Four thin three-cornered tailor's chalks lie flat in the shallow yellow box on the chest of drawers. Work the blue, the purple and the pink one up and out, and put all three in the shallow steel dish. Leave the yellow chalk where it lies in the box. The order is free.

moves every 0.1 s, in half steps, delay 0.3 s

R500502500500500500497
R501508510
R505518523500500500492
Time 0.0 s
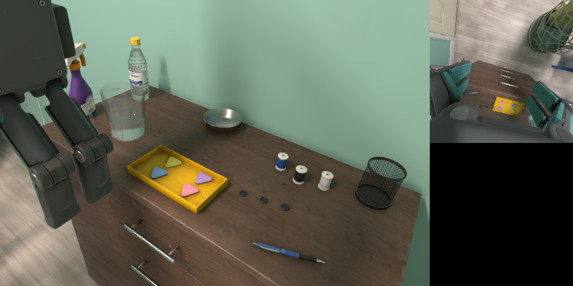C535 R465544300500600500419500558112e377423352

R511530540
R515540555500500500491
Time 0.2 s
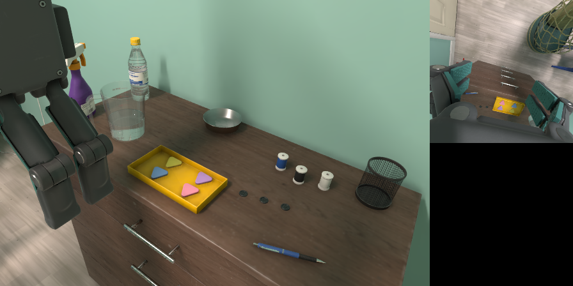C535 R465544300500600500419500558109e377424353

R518550567e511528528
R520558575500498500491e515532530
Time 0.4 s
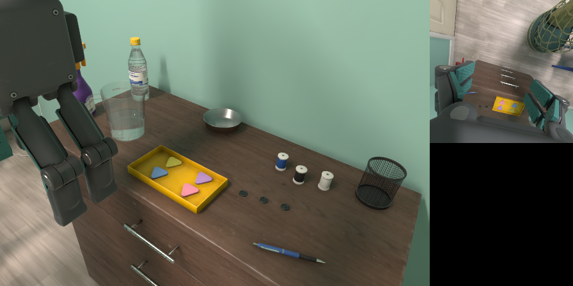C535 R466546303500600500419500558103e377425354

R522560579e515538536
R522560582501500499491e515540538
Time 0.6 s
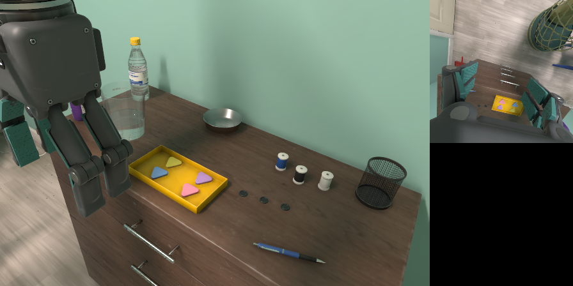C535 R468551310500600500418500558095e378428357

R522560582e515542536
R523560581501500499491e515544536
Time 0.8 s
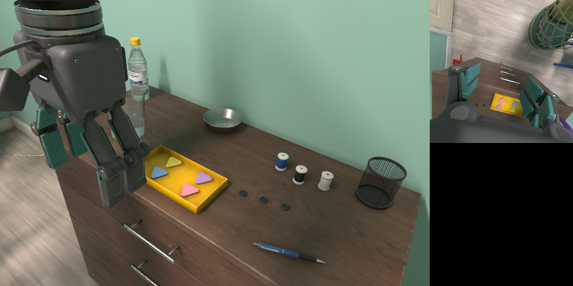C535 R470557318500600500418500557087e380432361

R523562581e515546536
R523562584501498499491e515546533
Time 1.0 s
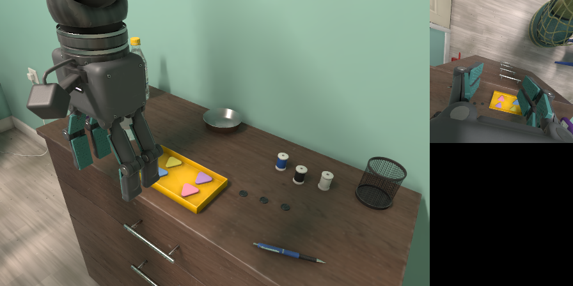C535 R473565329500600500418500557079e383439368

R523562584e515548533
R523560581501498499491e515552533
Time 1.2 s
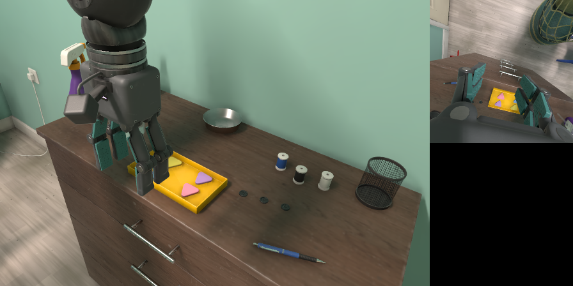C535 R476572338500600500418500557071e384444372

R523560581e514552531
R523560581e514554528
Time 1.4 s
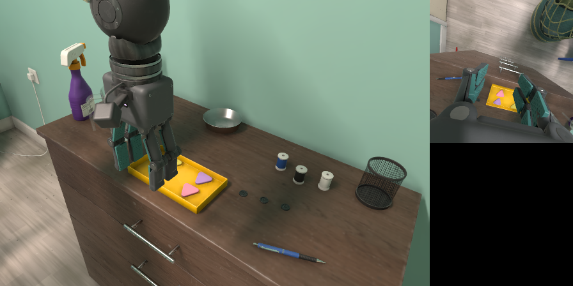C535 R479579347500600500418500557062e386450376

R525560582e514556528
R525560582e514558528
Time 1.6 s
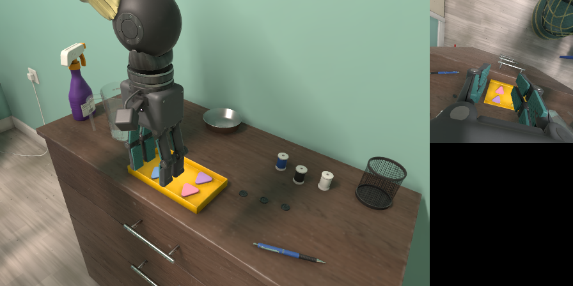C535 R481583354500600500417500556054e387453378

R522564579e517560526
R520570575e520562523
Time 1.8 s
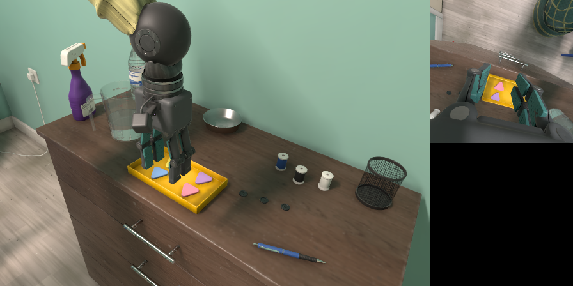C535 R483590363500600500417500556054e388459381

R518570561500498500500e521560519
R514568543
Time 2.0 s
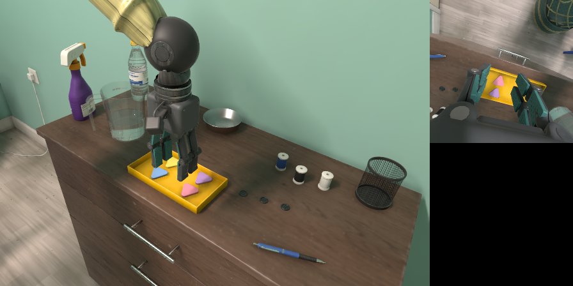C535 R486597372500600500417500556054e390466385

R508560523
R503548509
